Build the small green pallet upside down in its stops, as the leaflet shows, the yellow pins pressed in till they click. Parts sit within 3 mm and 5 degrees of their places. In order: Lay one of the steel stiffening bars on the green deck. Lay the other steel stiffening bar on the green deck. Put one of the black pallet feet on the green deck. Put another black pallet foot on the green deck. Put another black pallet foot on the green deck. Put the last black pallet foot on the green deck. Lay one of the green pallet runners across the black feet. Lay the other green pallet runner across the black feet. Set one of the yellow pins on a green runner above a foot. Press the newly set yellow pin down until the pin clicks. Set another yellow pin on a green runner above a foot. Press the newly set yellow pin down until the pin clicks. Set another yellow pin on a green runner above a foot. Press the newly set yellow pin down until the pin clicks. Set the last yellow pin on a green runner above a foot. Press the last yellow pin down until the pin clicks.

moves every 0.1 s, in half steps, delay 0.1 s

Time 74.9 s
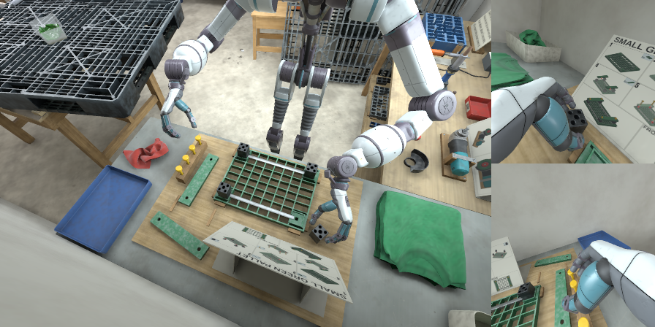C558 R427686408546571447423501436060t522518653i530598655m506598655e445678564 L563724309440568457442500581062t521484653i530401655m506401654e676671414

L495508498
hold
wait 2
Lt500496500i500504500m500503500
Lt500494500i500505500m500505500
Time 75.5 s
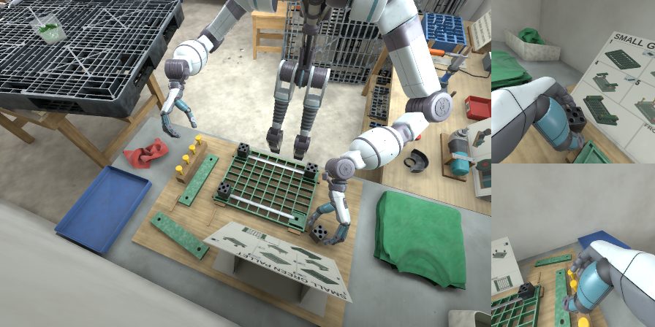C558 R427686408546571446423501436060t522518653i530598655m506598655e445678564 L562725308440568457442500581062t521484653i530401655m506401654e674673414

Li500505500
Lt500496500i500506500m500505500
Lt500496500i500506500m500505500
Li500506500m500505500
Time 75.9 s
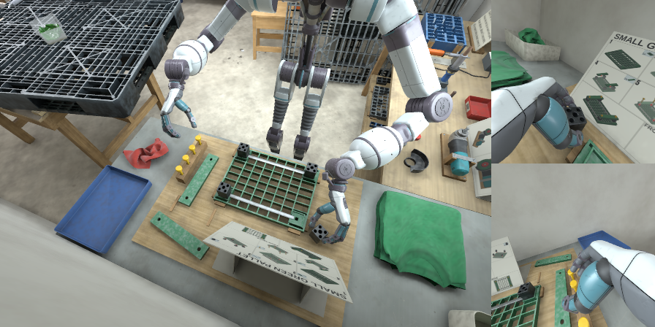C558 R427686408546571446423501436060t522518653i530598655m506598655e445678564 L562725308440568457442500581049t521478653i530408655m506407654e674673414

Lt500497500i500506499m500505500
Lt500496500i500501499m500505500
Lt500501500m500505500
Lt500496500i500503500m500500499
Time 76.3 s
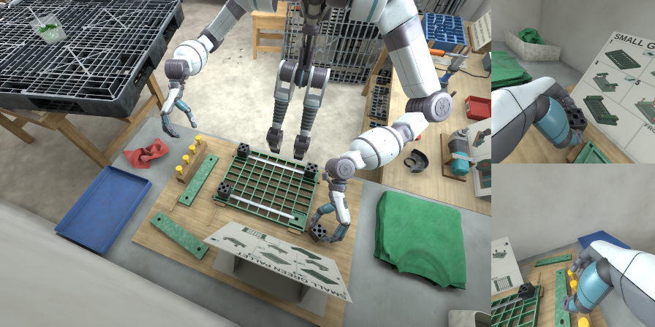C558 R427686408546571446423501436060t522518653i530598655m506598655e445678564 L562725308440568457442500581043t522476653i530412654m506412655e674673414

Lt500489498i499508499m500502499
Lt501482497i499511498m500503499
L500498500t501482497i500511498m500505499
L500492500t502482496i500513497m500506498
L499480498500506500500m500507498
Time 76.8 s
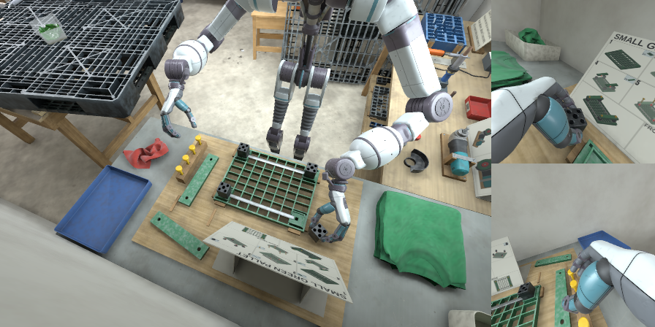C558 R427686408546571446423501436060t522518653i530598655m506598655e445678564 L562725309440568457442500581041t521474653i530413655m506412654e674673414

L497468499500514500500
L494462502500522500500e533456480
L491460506500530500500e538444476
L490460506500536500500e540440476
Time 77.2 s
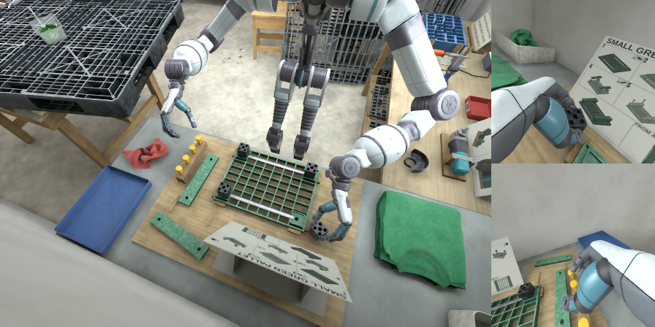C558 R427686408546571446423501436060t522518653i530598655m506598655e445678564 L561720309437568462449501586041t521474653i530414654m505413654e678668412

L483464511500538500500e535440475
L478472515500540500500
L474472515501540502500
L473480517503540501500
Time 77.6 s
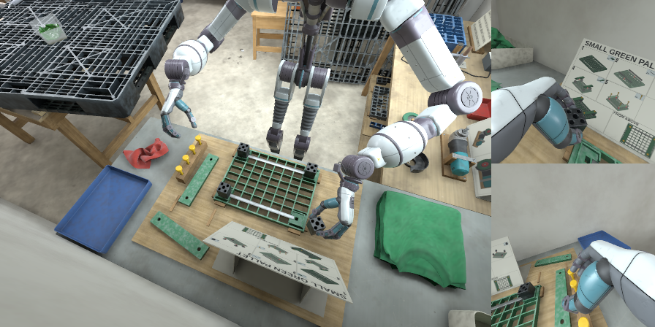C558 R427685408546571446423501436060t522518653i530598655m506598655e445678564 L556711312428568483477501597041t521474653i530414654m505413654e686653405

L470484521502540499500
L470488521500540500500
L468496522501540502500
L471502518503536501500
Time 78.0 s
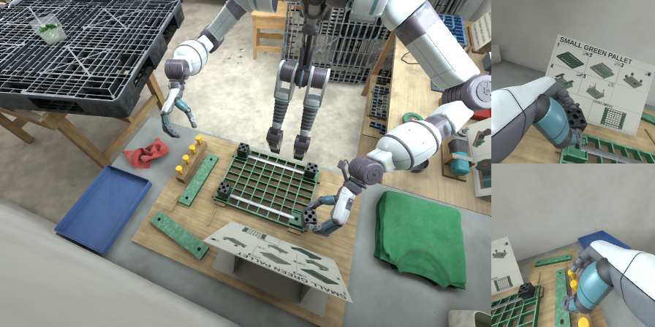C558 R427686408546571446423501436060t522518653i530598655m506598655e445678564 L549709318426568504506501600041t521474653i530414654m505413654e686642397

L477504513500530500500
L480508510500526500500
L484512509502522499500
L489508504502518499500
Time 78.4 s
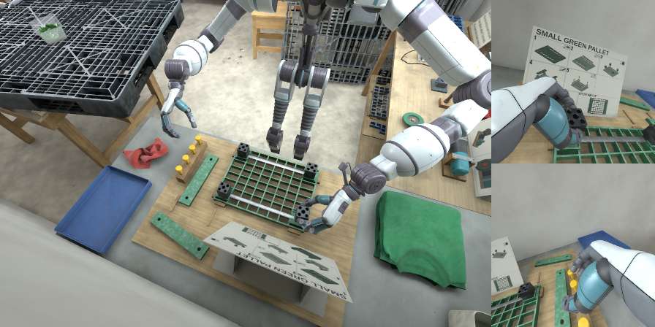C558 R427686408546571447423501436060t522518653i530598655m506598655e445678564 L545710321428567518525501597041t521474653i530414654m505413654e683632389

L491510506500516500500
L494510502500512500500
L498506501499508498500
L500502500
